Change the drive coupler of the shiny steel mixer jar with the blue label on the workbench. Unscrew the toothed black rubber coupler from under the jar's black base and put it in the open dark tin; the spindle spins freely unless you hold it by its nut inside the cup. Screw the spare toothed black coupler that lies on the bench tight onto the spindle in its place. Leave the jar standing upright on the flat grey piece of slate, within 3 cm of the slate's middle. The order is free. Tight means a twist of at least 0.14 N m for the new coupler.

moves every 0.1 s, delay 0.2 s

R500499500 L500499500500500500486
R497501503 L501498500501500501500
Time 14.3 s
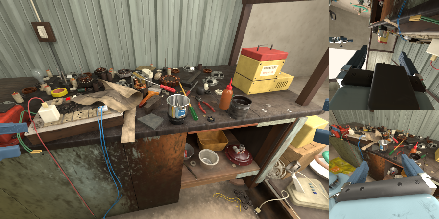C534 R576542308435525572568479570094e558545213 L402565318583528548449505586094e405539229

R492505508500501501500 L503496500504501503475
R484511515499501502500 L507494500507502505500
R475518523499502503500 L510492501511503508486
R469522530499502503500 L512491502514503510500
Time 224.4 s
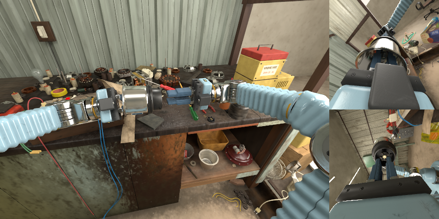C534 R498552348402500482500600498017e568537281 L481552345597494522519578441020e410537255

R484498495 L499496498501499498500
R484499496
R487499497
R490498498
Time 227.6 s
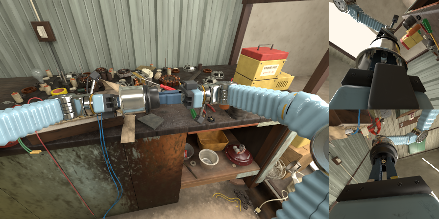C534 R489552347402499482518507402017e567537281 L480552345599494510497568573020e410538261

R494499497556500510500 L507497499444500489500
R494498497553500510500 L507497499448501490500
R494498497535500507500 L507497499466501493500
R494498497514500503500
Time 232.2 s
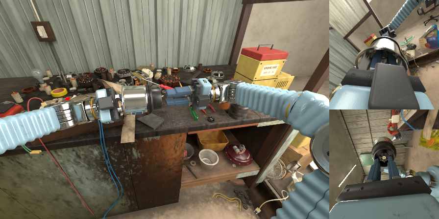C534 R497552348402500481499600507024e568537281 L481551345597492524523572434020e411536254

R499499499
R494498498498500500500
R488498496495500499500
R486498496
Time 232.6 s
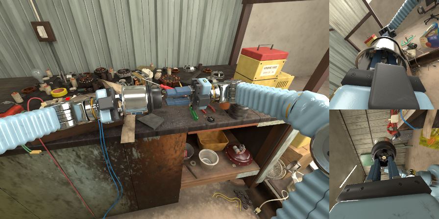C534 R497552348402500482499600507024e568537281 L481551345597492524522572434020e410536254

R487498496
R490499497
R492499497500500500507
R495498498 L501498498
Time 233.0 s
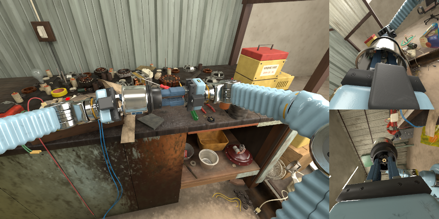C534 R492552347402500481500600503024e567537281 L481551345597492524522572434020e410537254

hold
hold
hold
hold
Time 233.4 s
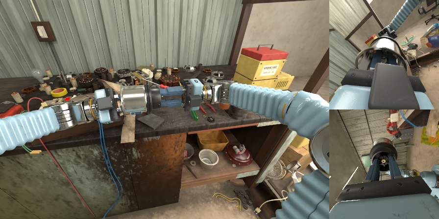C534 R490552347402501482500600503030e567537281 L480551345597491525523572435020e410536254

hold
R496498498
R495498498
R493498497
R491498496
R489497496
R487497496
hold
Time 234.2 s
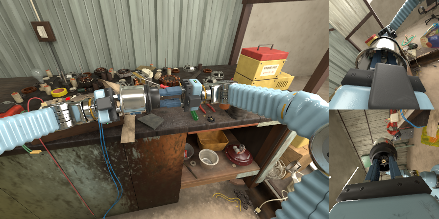C534 R489552347402500482500600503030e567537281 L480551345597491525523572435020e410536254

R490498495500499500470
hold
hold
hold
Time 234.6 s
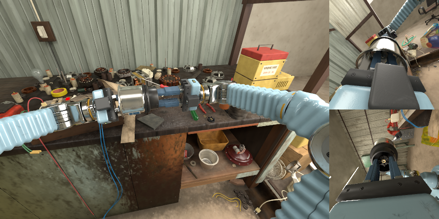C534 R488552347402500482499600502029e567537281 L479551345596491525524572435020e410536254

hold
hold
hold
hold
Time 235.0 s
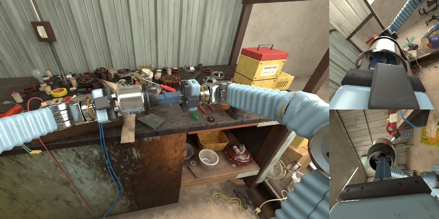C534 R488553347402501482501600502000e567537281 L479550345596490525524572435020e410536253

hold
R493495496
R495495496
hold
R494494496
hold
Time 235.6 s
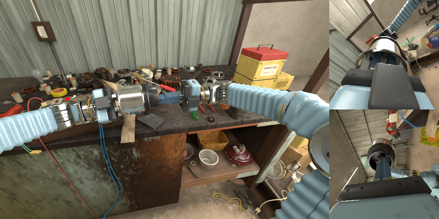C534 R489553347402501482501600502000e567537281 L479550345596490525524572435020e410536253

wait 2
R498495497
R503495498500500502524
R506495499
R507496500503500502500
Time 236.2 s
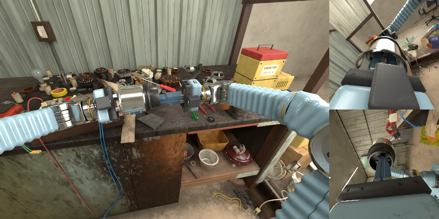C534 R490553347402501482501600502000e567537281 L480550345596490525524572435020e410536254

R506498501518500504500
R505498500530500506500
R502498499524500504500
R501498499510500502500
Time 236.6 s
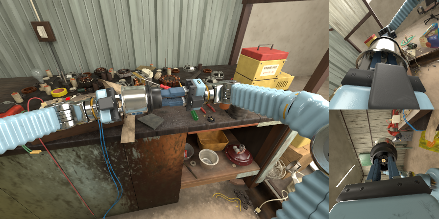C534 R492552347402500482496597525024e567537281 L481551345597492524522572434020e410536254

hold
hold
hold
R497498499492500498500
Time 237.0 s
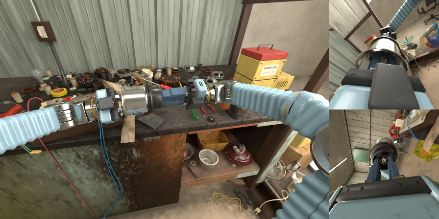C534 R493552347402500482494594533024e567537281 L481551345597492524522572434020e410536254

R495497498485500497507
R496497498488500498500
R499498499495500499500
hold
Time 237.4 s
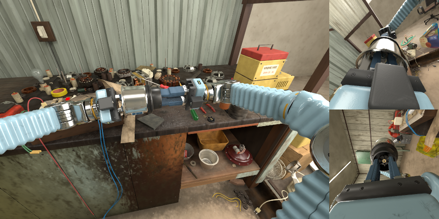C534 R491552347402500482496598521031e567537281 L481551345597492524522572434020e410536254

hold
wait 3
R497499499
R495499498
R494498497
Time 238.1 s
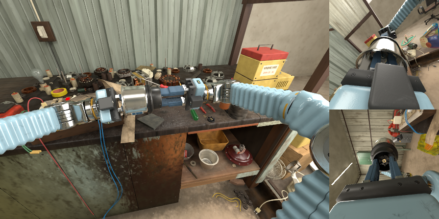C534 R491552347402500482497598519031e567537281 L481551345597492524523572434020e411536254

R494498497
R493498498
R494498498
R495498498
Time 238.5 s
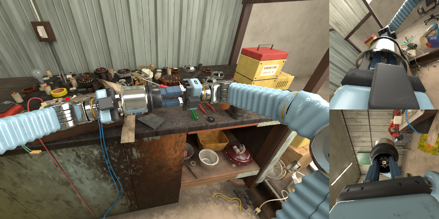C534 R489552346402500482497598519031e567537281 L481551345597492524523572434020e410536254

hold
hold
R497498498500499500469
hold
hold
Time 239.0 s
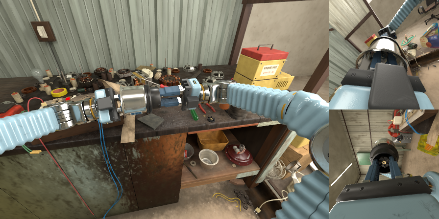C534 R488552346402501482497598519031e567537281 L480551345597492525523572434020e410536254

hold
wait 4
R497498498522500505500 L503498499478501497500
R497498498543500509500 L503498500456501493500
R497498497554500510500 L503498500445501491500
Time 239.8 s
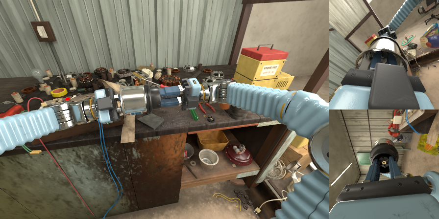C534 R488552347402501482497598521029e567537281 L480551345597492525523570432020e410536254

R497499498555500510500 L503499500444501490500
R497499498556500510500 L503499499443500490500
R497499498555500510500 L504499499443500490500
R497499498555500510500 L504498499444500490500
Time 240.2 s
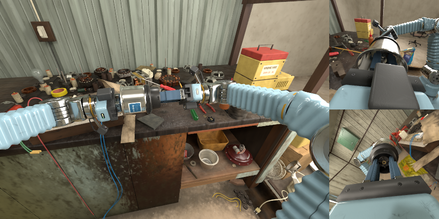C534 R488552347402500482484547587029e567537281 L480551345596501527527490404020e411536252

R497499499556500509500 L504499500444501490500
R497499499555500509500 L504498499444501489500
R497499498556500510500 L504498499443500489500
R497499498555500510500 L504498498444500490500
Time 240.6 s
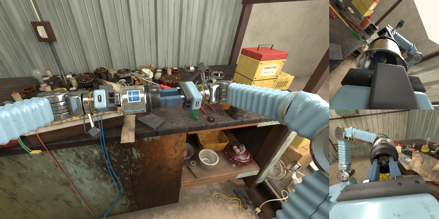C534 R488552347402501483483480596029e567537281 L480552345597507524521427435020e411536253

R496499498556500510500 L504498499443500489500
R496499498555500509500 L504498499444500489500e496504513
R497499498555500510500 L504498498444500489500
R496499498555500510500 L504498498444500489500
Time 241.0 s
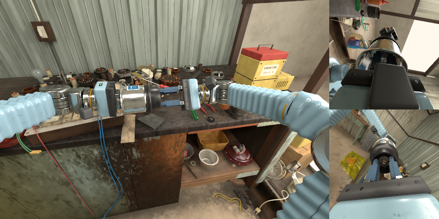C534 R488552347401500483492411545029e567537280 L480552345598510516507402518020e411537257

R497499498555500510500 L504498498444500489500
R497499498555500510500 L504498498444500489500
R497498498555500510500 L504498498444500489500
R496498498556500510500 L504497498443500489500
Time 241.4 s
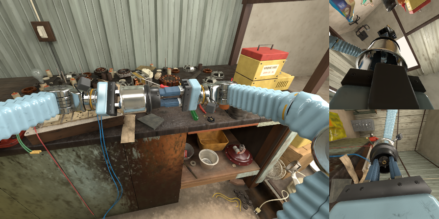C534 R488552347401500483506405470029e567537280 L480552345599506510495445583020e410538261

R496499497556500510500 L504497498444500489500
R497499497555500510500 L504498498444500489500
R497499497555500510500 L504497499444500489500
R496498498555499511500 L504497499444500489500
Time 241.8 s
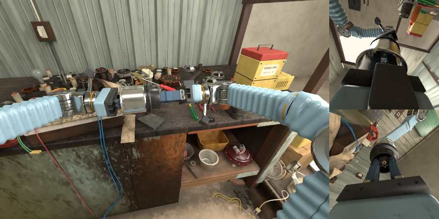C534 R488552346401500483515456411029e567537280 L480552344600498508493523597020e410539262

R496498498555499511500 L504497499444499490500
R496499497555500510500 L504497499443500490500
R496498497556500511500 L504497499443500489500
R496498497555500510500 L504498499444500489500
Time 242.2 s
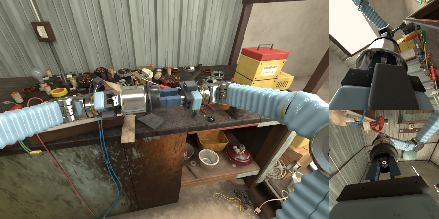C535 R489552347402499482517534407029e567537281 L480552344599492513501586550020e410538260

R496498497551500510500 L504498500448500491500
R496498497534500507500 L504498500465500494500
hold
R496498497503500501500 L504498499
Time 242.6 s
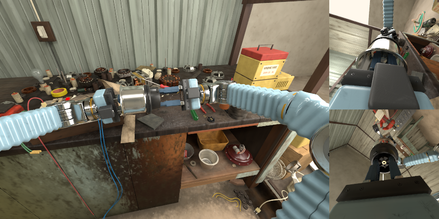C534 R489552347402500482509585448029e567537281 L480551345598490519513598485020e410537257

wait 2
R496499498
R498499498
R501498499
R504498499
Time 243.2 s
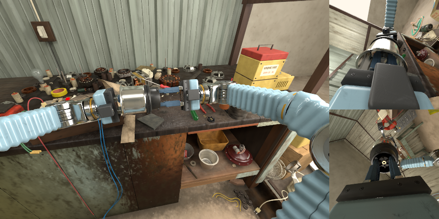C534 R489552346402499482509586450029e567537281 L480551345598491520513598483020e411537256

R505499500
R505499500
hold
hold
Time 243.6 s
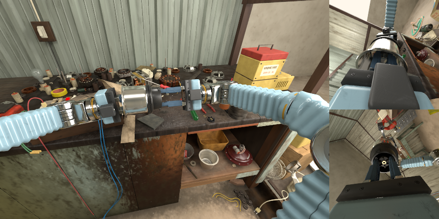C534 R490552347402499482509586450029e568537281 L481551345598491520513598483020e411537257

hold
R504498499
R509498500500500499500
R515499502499501498500
R518499503497502496500
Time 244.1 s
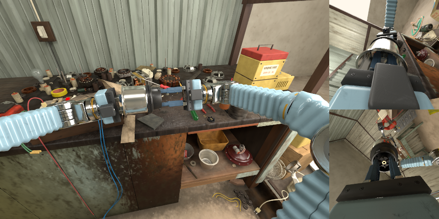C534 R492552347402499482509586450029e568537281 L481551345598491520513598483020e411537257

R520499504494503493500
R520500504490505489500
R519500504489506487500
R519500504488506486500
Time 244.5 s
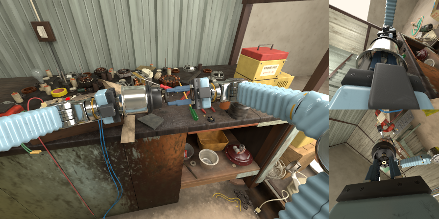C534 R498552348401504484512583446029e569537279 L481551345598491520513598483020e411537256

R519500505488506486500
R519501505488507486500
R519501505489508486500
R519502506489509487500
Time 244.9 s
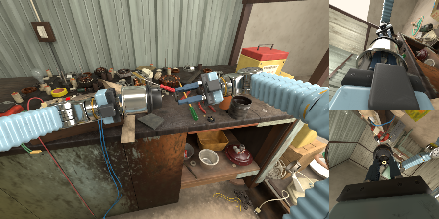C534 R507553351403523491522567429029e569536276 L481551345598491520513598483020e411537257

R519503508489510487500
R519503509489511487500
R519502508489511488500
R519502508489511488500
